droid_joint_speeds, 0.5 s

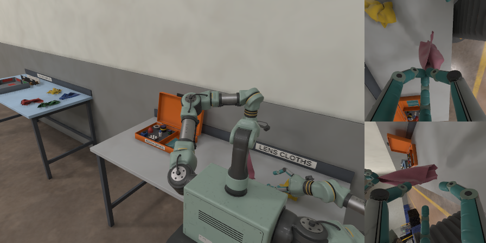R joints 82 54 -90 130 -108 27 27, 433 -27 226, 24 87 -42, -58 -22 -79, 65, tips 0 -40 147, 36 20 147, -35 20 147. L joints 123 31 -101 93 -101 117 -136, 482 150 350, 0 0 -100, -92 -38 0, 0, tips 0 10 144, 6 -5 143, -5 -3 143. Torso joints 369. Base. Camera -547 -220 966, 72 54 -43, 60 -80 1

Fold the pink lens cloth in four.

[0.00, 0.00, 0.00, 0.00, 0.00, 0.00, 0.00, 0.54, 0.000, 0.000, 0.000, 0.000, 0.000, 0.000, 0.000, 0.000, 0.000, 0.00, 0.00, 0.00, 0.00, 0.00, 0.00, 0.00, 1.00, 0.000, 0.000, 0.000, 0.000, 0.000, 0.000, 0.000, 0.000, 0.000, 0.000, 0.000, 0.000, 0.000]
